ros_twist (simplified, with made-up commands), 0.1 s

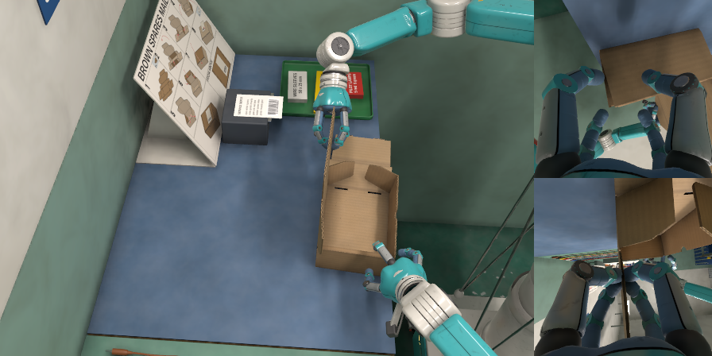R 566 -133 894, -1 83 -55, -63 42 65, 3, tips 0 -8 116, 8 0 117, 0 8 117, -9 0 118. L 454 127 849, 19 -78 -60, 83 46 -32, 58, tips 0 36 123, 36 0 123, 0 -35 123, -36 0 123. Base. Camera 641 736 1821, 5 -64 -77, -100 -7 0

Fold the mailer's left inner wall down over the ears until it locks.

right_twist: {linear: {x: 0.000, y: 0.000, z: 0.000}, angular: {x: 0.00, y: 0.00, z: 0.00}}
right_gripper: {position: 0.000}
right_thumb: {thumb_x: 0.000, thumb_y: 0.000, thumb_z: 0.000}
right_index: {index_x: 0.000, index_y: 0.000, index_z: 0.000}
right_middle: {middle_x: 0.000, middle_y: 0.000, middle_z: 0.000}
right_ring: {ring_x: 0.000, ring_y: 0.000, ring_z: 0.000}
left_twist: {linear: {x: 0.010, y: 0.001, z: -0.034}, angular: {x: 0.00, y: 0.00, z: 0.00}}
left_gripper: {position: 0.058}
left_thumb: {thumb_x: 0.000, thumb_y: 0.000, thumb_z: 0.000}
left_index: {index_x: 0.000, index_y: 0.000, index_z: 0.000}
left_middle: {middle_x: 0.000, middle_y: 0.000, middle_z: 0.000}
left_ring: {ring_x: 0.000, ring_y: 0.000, ring_z: 0.000}
cmd_vel: {linear: {x: 0.000, y: 0.000}, angular: {z: 0.00}}
